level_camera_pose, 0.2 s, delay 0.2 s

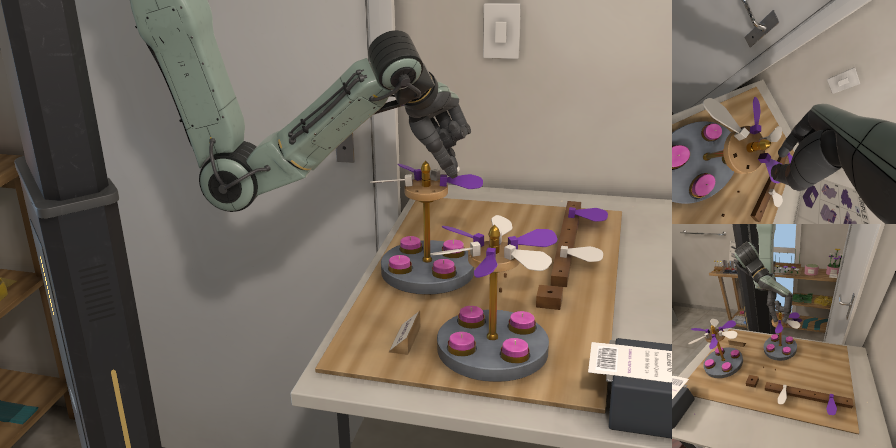R 166 550 1406, 40 91 -5, 18 -2 98, 5, tips 20 38 149, 22 74 151, 8 52 85, -13 48 78. Base. Camera 1622, -3 42 91, 100 6 0
R542638602540591495518498598005t500500500i500500500m500500500r500500500 B500500500

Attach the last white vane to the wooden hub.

R562637602535593493523499597005t499500500m500500504r500500502
